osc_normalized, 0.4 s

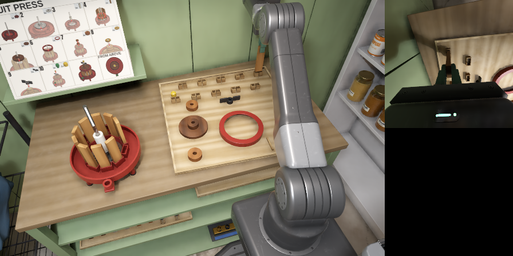R 768 -237 154, 0 0 -100, -100 9 0, 11. Base. Camera -163 300 833, 64 -14 -75, -27 -96 -5

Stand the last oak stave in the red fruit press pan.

[-0.203, 0.427, 0.238, 0.002, -0.003, -0.254, 1.00, 0.000, 0.000, 0.000]
